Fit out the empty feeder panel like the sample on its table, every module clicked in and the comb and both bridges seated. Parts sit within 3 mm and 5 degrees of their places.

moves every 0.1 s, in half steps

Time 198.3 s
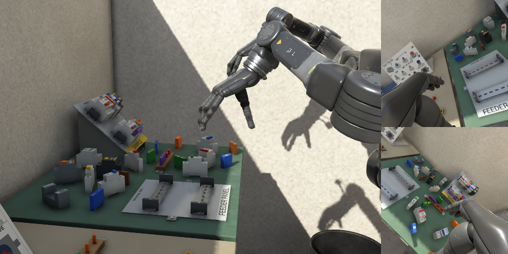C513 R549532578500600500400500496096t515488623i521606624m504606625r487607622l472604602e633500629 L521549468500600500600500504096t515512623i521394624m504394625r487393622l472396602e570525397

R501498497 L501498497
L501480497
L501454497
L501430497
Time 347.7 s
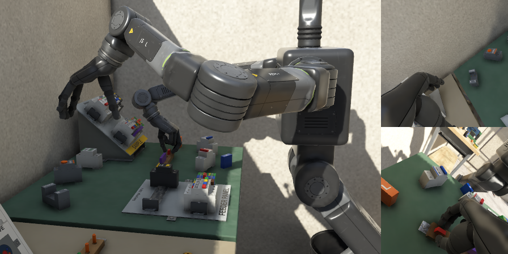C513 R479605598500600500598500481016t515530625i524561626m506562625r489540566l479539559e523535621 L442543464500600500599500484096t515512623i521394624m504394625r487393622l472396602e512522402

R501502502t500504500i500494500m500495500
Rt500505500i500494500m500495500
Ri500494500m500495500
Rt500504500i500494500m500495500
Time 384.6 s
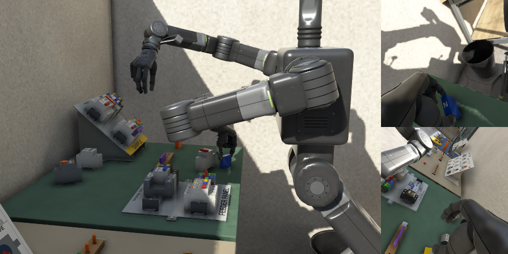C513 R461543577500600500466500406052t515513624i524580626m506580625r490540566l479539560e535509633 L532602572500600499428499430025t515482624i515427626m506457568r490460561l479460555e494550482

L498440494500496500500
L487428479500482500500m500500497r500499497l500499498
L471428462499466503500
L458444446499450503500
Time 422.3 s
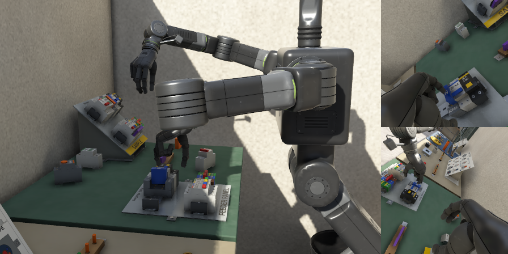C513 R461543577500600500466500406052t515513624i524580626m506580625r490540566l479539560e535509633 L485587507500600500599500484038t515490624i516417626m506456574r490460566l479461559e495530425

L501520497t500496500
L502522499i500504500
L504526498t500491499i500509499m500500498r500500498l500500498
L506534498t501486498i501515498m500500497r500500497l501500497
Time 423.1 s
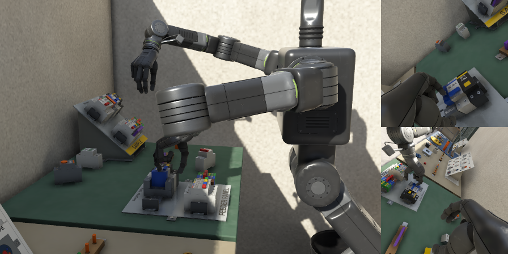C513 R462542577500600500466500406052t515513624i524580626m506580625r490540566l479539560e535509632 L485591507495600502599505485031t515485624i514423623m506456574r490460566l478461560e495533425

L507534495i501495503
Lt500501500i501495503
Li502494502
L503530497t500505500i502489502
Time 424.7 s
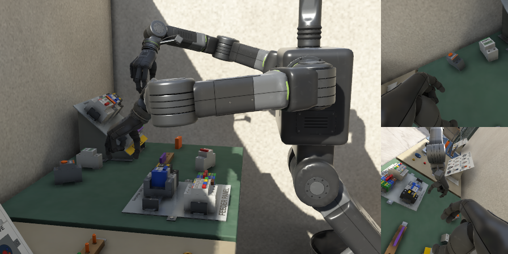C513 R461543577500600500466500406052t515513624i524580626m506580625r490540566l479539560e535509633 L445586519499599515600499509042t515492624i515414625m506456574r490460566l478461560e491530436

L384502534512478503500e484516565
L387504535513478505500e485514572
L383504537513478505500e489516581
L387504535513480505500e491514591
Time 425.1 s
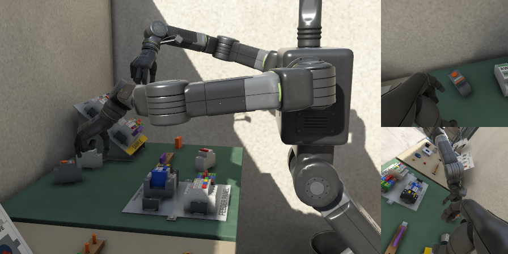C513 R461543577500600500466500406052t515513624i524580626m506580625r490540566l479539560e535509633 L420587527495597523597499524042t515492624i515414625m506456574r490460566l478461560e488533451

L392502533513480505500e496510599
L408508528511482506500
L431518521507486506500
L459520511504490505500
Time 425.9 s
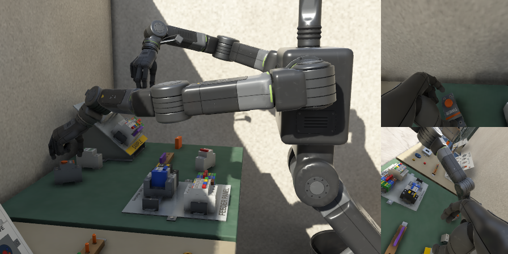C513 R461543577500600500466500406052t515513624i524580626m506580625r490540566l479539560e535509633 L401590533489595529593500536042t515492624i515414625m506456574r490460566l478461560e489537475

hold
hold
hold
L505498496
hold
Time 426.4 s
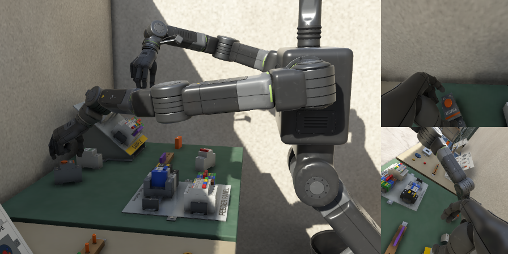C513 R461543577500600500466500406052t515513624i524580626m506580625r490540566l479539560e535509633 L401590534488595529593500536042t515492624i515414625m506456574r490460566l478461560e489537474

hold
hold
L502508499t500498500i500503500
L500520500499502498500t500495500i500506500
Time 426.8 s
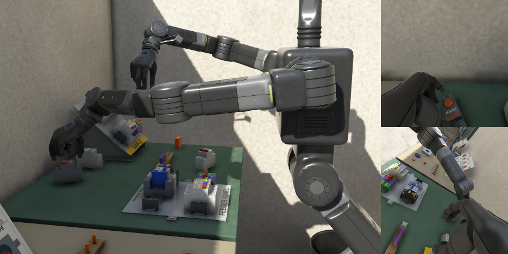C513 R461543577500600500466500406052t515513624i524580626m506580625r490540566l479539560e535509633 L401592533489595529593500536040t515491624i515416625m506456574r490460566l478461560e489537475

L502526499
L502520499t500496500i500505500
L504514498t500496500i500505500
L503506497i500505500
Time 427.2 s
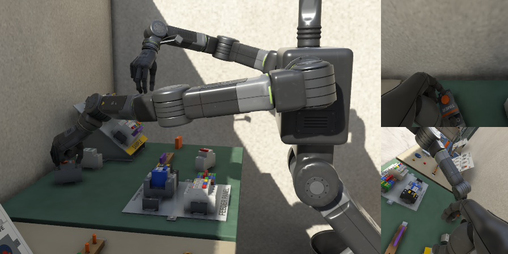C513 R461543577500600500466500406052t515513624i524580626m506580625r490540566l479539560e535509633 L401596534490595529593500536031t515486624i515423625m506456574r490460566l478461560e490539477

L502502495t500496500i500505500
Lt500496500i500499500
Lt500496500
L504498498t500499500i500501500
Lt501493499i501510499m500500499r500500499l500500499
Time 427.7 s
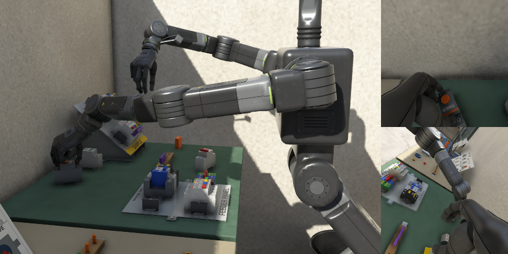C513 R461543577500600500466500406052t515513624i524580626m506580625r490540566l479539560e535509633 L401596534489595529593500536028t515482624i515423625m506456574r490460566l478461560e490540477

L501494497t501486498i502518497m500500497r500500497l501500497
L504468498t501481496i502521495
L507440497501504502500m500500497r500500497l501499497
L522426491501520502500t502478495i502520495m500500497r500500497
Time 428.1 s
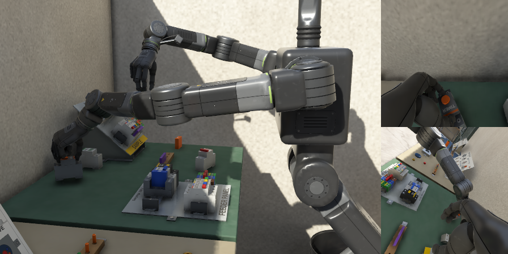C513 R461543577500600500466500406052t515513624i524580626m506580625r490540566l479539560e535509633 L401591534489595529594500535025t515481624i515427625m507456571r490460563l479460557e489537474

L541430483500540500500m500500497r500500497l500500498e489470407
L555448477502554499500m500500497r500500497l500500498e494480394
L562468476502562499500t502479495m500500497r500500497l500500498e502492402
L564482477502564499500e507502414
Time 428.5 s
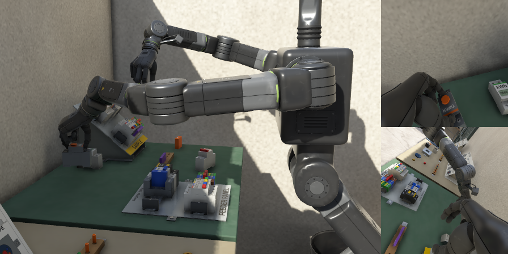C513 R461543577500600500466500406052t515513624i524580626m506580625r490540566l479539560e535509633 L412581530500595531600500501025t515481624i514427625m507456567r490460559l479460554e487533454

L566482481500566500500m500500497r500499498l500499498
L566480481500566500500
L566480481502566499500
L566480481502566499500t502480496m500499498r499499499l500499499
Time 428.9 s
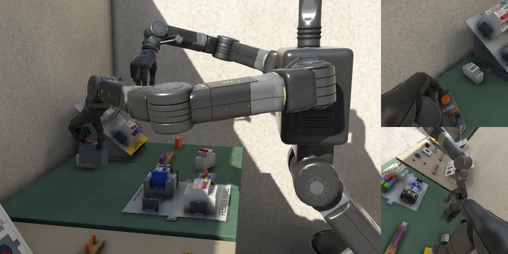C513 R461543577500600500466500406052t515513624i524580626m506580625r490540566l479539560e535509633 L425578526513595527590500456025t515481624i514427625m507456564r490459558l478459552e490534440

L566480481502566499500
L566482481501564497500
L566482481501566497500t502479495r500499499
L567480483502566499500
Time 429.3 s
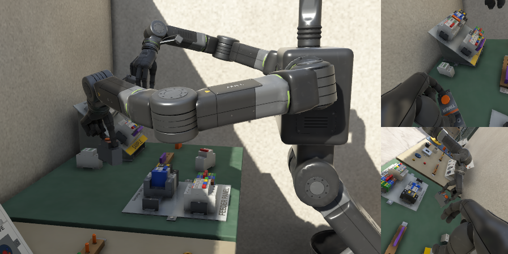C513 R461543577500600500466500406052t515513624i524580626m506580625r490540566l479539560e535509633 L439574522525595518560500420025t515481624i514427625m507455563r490458557l478458551e492537434

L565482483502564499500e500500500
L567482483500566500500
L567480483499566498500
L567482484501564497500
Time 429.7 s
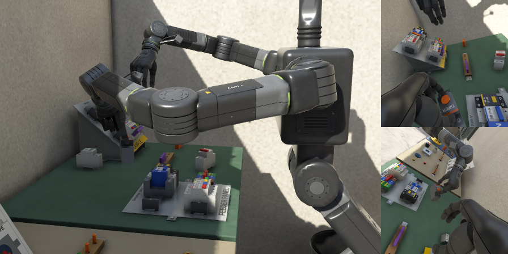C513 R461543577500600500466500406052t515513624i524580626m506580625r490540566l479539560e535509633 L453571517530595505518500402025t515481624i514427625m507455563r490458556l478458551e492537435

L567482484501564497500
L569484484499564498500
L569486484500564500500e493494518
L568492482502564499500e493496518
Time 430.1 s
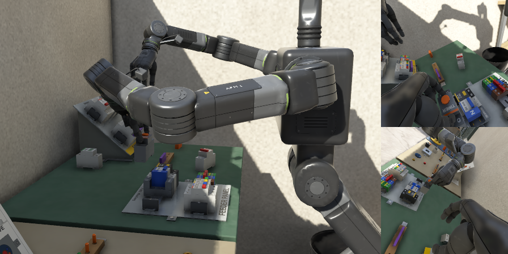C513 R461543577500600500466500406052t515513624i524580626m506580625r490540566l479539560e535509633 L467569513529595491472500404025t515481624i514427625m507455563r490458556l478458551e491537437

L568494482501566497500e495502519
L569496484499564498500e494502522
L569496484499564498500e494502522
L570498481499564498500e494490516
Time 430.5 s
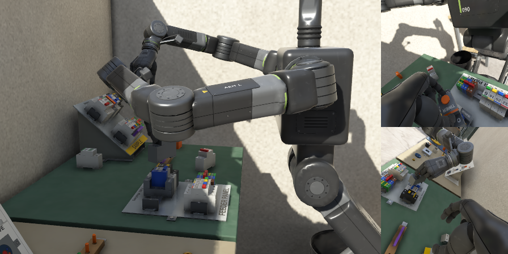C513 R461543577500600500466500406052t515513624i524580626m506580625r490540566l479539560e535509633 L480568509522595479432500427025t515481624i514427625m507455563r490458556l478458551e490537440

L571498483500564500500e492468512
L570496481500564500500e492448508
L570496481500564500500e493450514
L570498481499562498500e493456520
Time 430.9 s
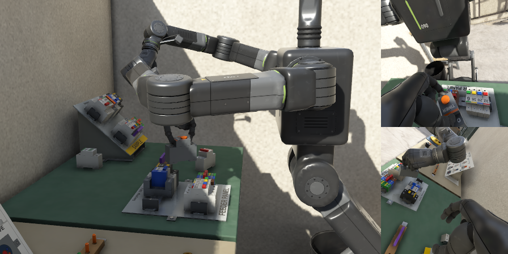C513 R461543577500600500466500406052t515513624i524580626m506580625r490540566l479539560e535509633 L494568505510595471406500466025t515481624i514427625m507455563r490458556l478458551e489529442

L570498481499564498500e494458522
L568508480500560500500t501479495r500499499e496458521
L559520481500552500500e497464523
L539536485500534500500e497488519
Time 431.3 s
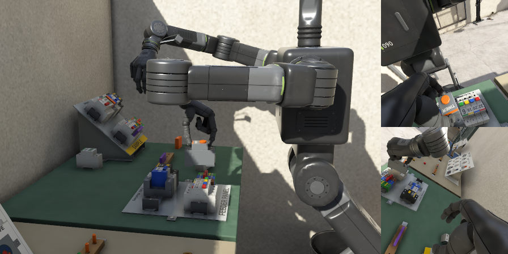C513 R461543577500600500466500406052t515513624i524580626m506580625r490540566l479539560e535508633 L507570501497595469400500508025t514481624i514427625m507455563r490457556l478458551e488520446

L521546493499518498500e497514512
L507532497
hold
hold
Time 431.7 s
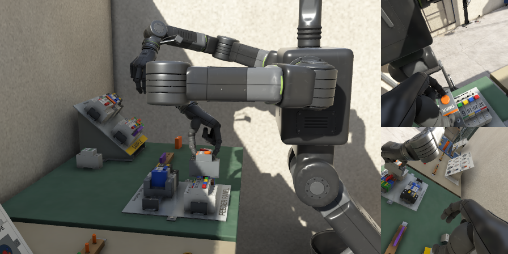C513 R461543577500600500466500406052t515513624i524580626m506580625r490540566l479539560e535509633 L510577501495595469401501517025t514481624i514427625m507455563r490457556l478458551e488523448

L504496498
hold
L504498498
L504502498502502499500
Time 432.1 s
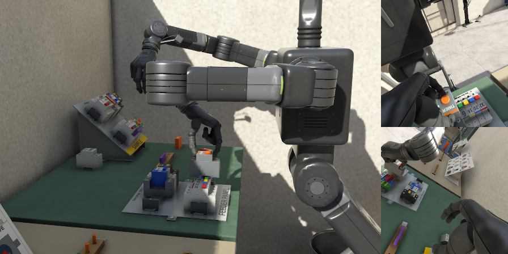C513 R461543577500600500466500406052t515513624i524580626m506580625r490540566l479539560e535509633 L510577501495595469401501516025t514481624i514427625m507455563r490457556l478458551e488523448

L504508498
L503512497
L503508497
L501494497
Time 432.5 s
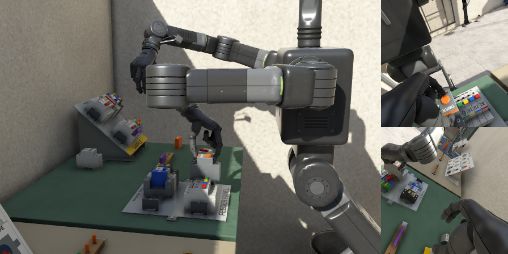C513 R461543577500600500466500406052t515513624i524580626m506580625r490540566l479539560e535509633 L510580501496595470401501517025t514481624i514427625m507455563r490457556l478458551e488524448

L502496499
L502512499
L502520499
hold
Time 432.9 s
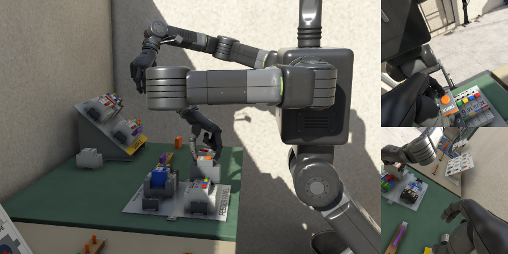C513 R461543577500600500466500406052t515513624i524580626m506580625r490540566l479539560e535509633 L510582501496595470401501517025t514481624i514427625m507455563r490457556l478458551e488526448

hold
L501498497
hold
hold
hold
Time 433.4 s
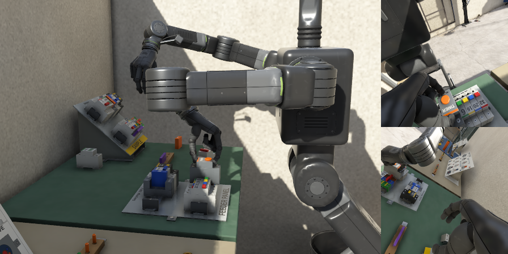C513 R461543577500600500466500406052t515513624i524580626m506580625r490540566l479539560e535509633 L510582501496595470401501517025t514481624i514427625m507455563r490457556l478458551e488526448

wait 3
L500500500496502502500
L499506503494502502500
L501520502
L502534499498500501500e499514509
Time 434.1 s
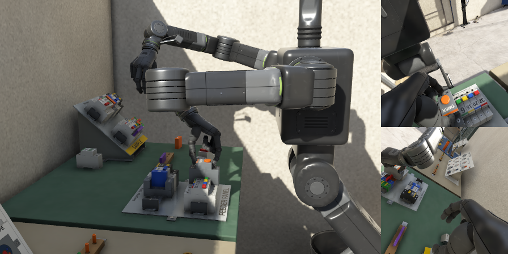C513 R461543577500600500466500406052t515513624i524580626m506580625r490540566l479539560e535509633 L510584501494594468402500518025t514481624i514427625m507455563r490457556l478458551e487527450

L501540497
L502538499
L502530499
L502522499
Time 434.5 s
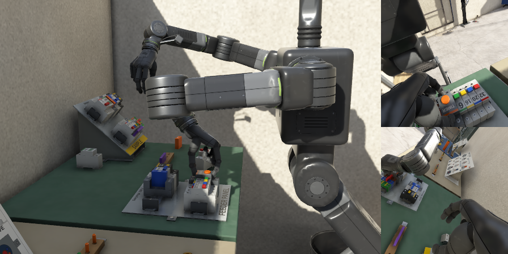C513 R461543577500600500466500406052t515513624i524580626m506580625r490540566l479539560e535509633 L510592501494594467402500518025t514481624i514427625m507455563r490457556l478458551e488531451

L501522497
L502526495
L502530495
L501538493t501480496i503520495
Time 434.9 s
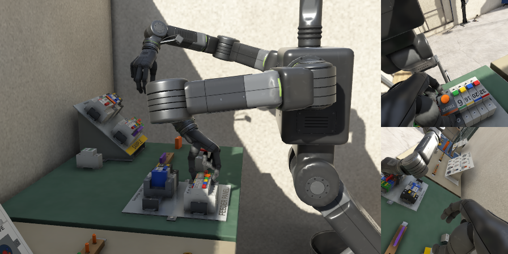C513 R462543577500600500466499406052t515513624i524580626m506580625r490540566l479539560e535509633 L510596501494594467402500518025t516482624i515428625m507455563r490457556l478458551e488533451

L501532491500500500500
hold
L500530489
hold
hold
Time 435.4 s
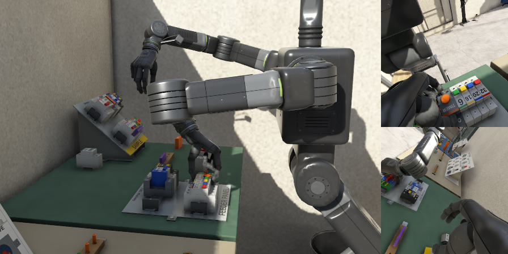C513 R462543577500600500466500406052t515513624i524580626m506580625r490540566l479539560e535509632 L510596501493594467402499519026t517482624i516429624m507455563r490457556l478458551e488534451

L499522492
L499512494e500500500
L500500496500500500500
L502490499
L504490498
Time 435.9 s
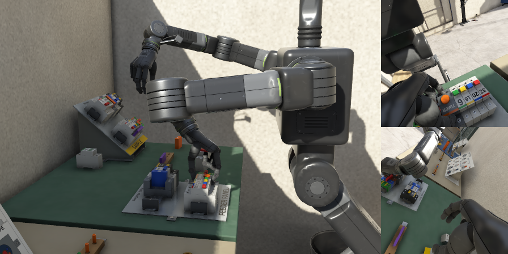C513 R461543577500600500467500406052t515513624i524580626m506580625r490540566l479539560e535509632 L510596501493594467402499519026t516482624i515428625m507455563r490457556l478458551e488532452

hold
hold
hold
hold
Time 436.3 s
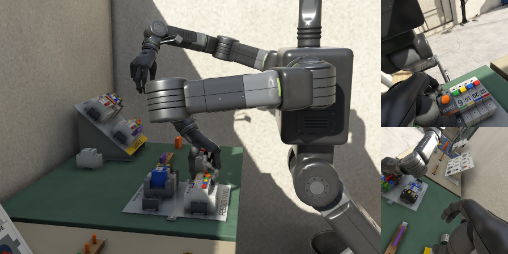C513 R461543577500600500466500406052t515513624i524580626m506580625r490540566l479539560e535509633 L510595501493594467402499518026t515482624i515428625m507455563r490457556l478458551e488532452

Rt500499500i500502500
Rt500494501i498508501m499491497 Lt502478495
Rt500485501i495517501m499474481
Rt500479499i494521498m500467462
Rt500482498i494516497m501477457
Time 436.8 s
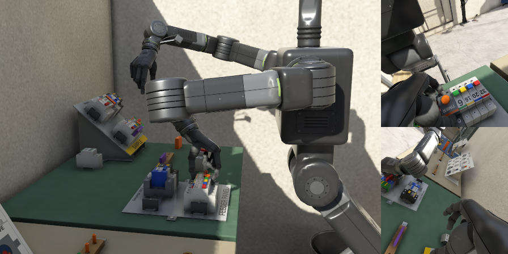C513 R461543577500600500466500406062t515499625i519597626m505553605r490540566l479539560e535509633 L510595501493594467402500518026t516482624i515428625m507455563r490457556l478458551e488532452

Rt500489498m501490471
hold
Rm500499496
Rm500500498
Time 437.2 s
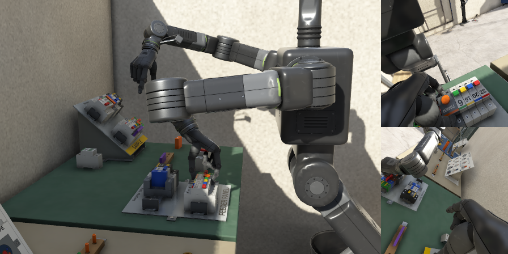C513 R461543577500600500466500406072t515488623i516606624m506544576r490540566l479539560e535509633 L510595501493594467402500519026t516482624i515428625m507455563r490457556l478458551e488532452

R507514497500498500500t500505501i499495501 L502496499t501489498i501510498
R515544494500496500500t500509502i499489502 L503498501t499500500i500501500
R524576490500492500500t500509501i500492501 L503500501t500501500i500499500
R528598488500490500500t500506500i500495500e511544517 L503500501t500501500i500498500
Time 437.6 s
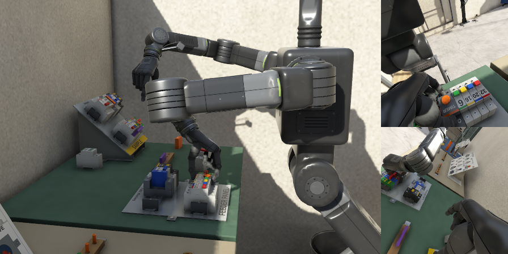C513 R464551576500600500469500405059t515496625i515596626m506544575r490540566l479539560e536513635 L510595501493594467402500519029t516485624i515427625m507455563r490457556l478458551e488532452

R531610487500488500500t500504501i500496501m500500499r500500499e513544516 Lt500501500i500498500
R531614487500488500500t500501500i500499500m501500500r499500500e509546511 Lt499502500i500497500
R531606485501490502500m501500500e505544507 L501482497t499503500i500495500m500501504r500501504l501502502
R531602485500490500500m500500501e504544505 L501458497t499502500m500501506l500501503
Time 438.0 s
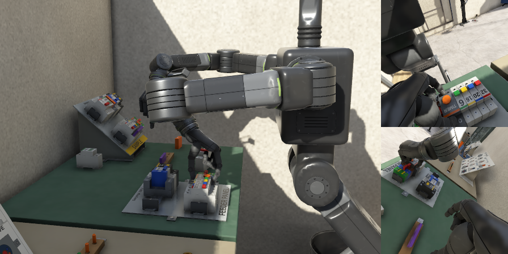C513 R470575574500600500477500403055t515499625i515594626m507544574r490540566l479539560e538522637 L510594502493594467402500519033t516487625i515423625m507455564r490457556l478459552e488532452

R528588488500490500500i500501500m499500500 L497434484503492501500i500497500m500500506r500502507l501502505
R520572491500492500500r501500500 L491424463504478500500t500499500m500500506l500501504
R516558491 L483428435508464499500t500499500m500501505r500500503e523458397
R511554491501496502500 L477438416511450500500m500501504r500500502l500500502e541466367
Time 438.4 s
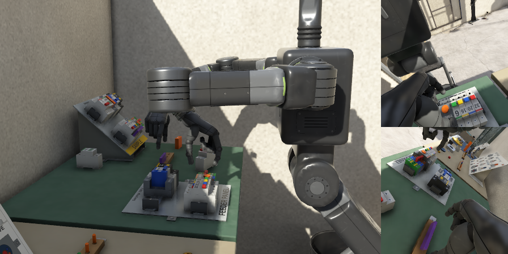C513 R474592572500600500483500402055t515499625i515595626m506544574r490540566l478539560e539530637 L508580495498595470400499505034t515487624i515421625m507456572r490459563l478460557e490524439

R508540494 L475446404511442500500r500500502e560474355
R506518498 L474450402511440500500l500500502e574484362
L474448402510442502500r500500502e586484375
L474448402509442505500e595488386
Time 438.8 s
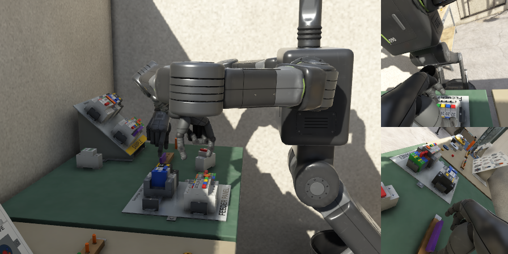C513 R475597571500600500484500401055t515499625i515595626m506544574r491540566l479539560e539532637 L503569475508598479407500463033t515487624i515421625m507457574r490459565l478460559e505520410

L476450404509442505500l501500501e598496402
R502500499 L476450404509440507500e602496413
L476448404508442508500
L477448405508442508500
